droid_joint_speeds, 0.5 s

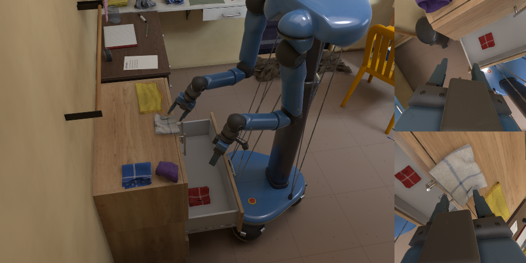R joints -29 -1 107 -17 -79 -40, 501 -56 855, 53 -3 -85, 78 -36 50, 60. L joints 18 -20 132 6 -93 -52, 367 286 879, 35 0 -94, -54 -82 -20, 60. Torso joints 691. Base. Camera 643 1333 2124, -13 -70 -71, -98 17 1

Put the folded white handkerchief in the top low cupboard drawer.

[-0.12, -0.16, -0.12, -0.22, 0.50, -0.36, 0.37, 0.00, 0.00, 0.00, 0.00, 0.00, 0.00, 0.37, 0.000, 0.000, 0.000, 0.000]
